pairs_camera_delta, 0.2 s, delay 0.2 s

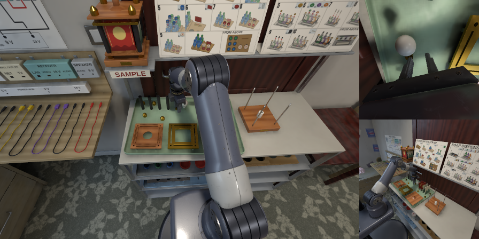R -10 -66 881, 0 62 79, 38 73 -57, 34. Base. Camera 692, 0 -62 -78

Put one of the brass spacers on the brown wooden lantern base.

position x=-1 y=-16 z=+27
